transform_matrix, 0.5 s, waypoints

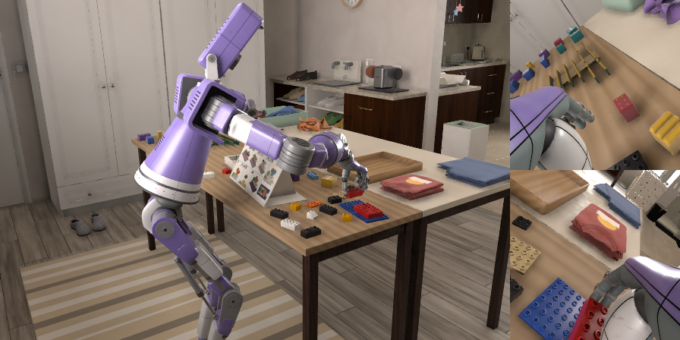R 552 -207 888, -1 0 -100, 97 23 -1, 58, tips 15 11 124, 23 84 125, 6 84 125, -10 43 56. L 378 701 888, 0 0 -100, 21 -98 0, 96, tips 15 12 123, 21 -106 124, 4 -106 125, -13 -107 122. Base. Camera -250 -1687 1498, 26 92 -30, 96 -28 -3
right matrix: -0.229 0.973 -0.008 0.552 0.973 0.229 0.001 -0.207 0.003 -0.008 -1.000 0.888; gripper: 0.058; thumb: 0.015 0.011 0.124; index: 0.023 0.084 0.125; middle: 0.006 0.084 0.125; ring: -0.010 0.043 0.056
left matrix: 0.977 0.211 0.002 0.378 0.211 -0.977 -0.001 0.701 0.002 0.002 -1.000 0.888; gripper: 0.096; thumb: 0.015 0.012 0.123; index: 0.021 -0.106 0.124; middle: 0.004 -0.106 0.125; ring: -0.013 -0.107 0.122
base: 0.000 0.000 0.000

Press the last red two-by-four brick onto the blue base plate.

right matrix: -0.089 0.996 -0.001 0.587 0.996 0.089 -0.003 -0.187 -0.002 -0.001 -1.000 0.855; gripper: 0.043; thumb: 0.017 0.040 0.119; index: 0.022 0.068 0.123; middle: 0.006 0.069 0.122
left matrix: 0.977 0.211 0.003 0.378 0.211 -0.977 -0.002 0.701 0.003 0.003 -1.000 0.888
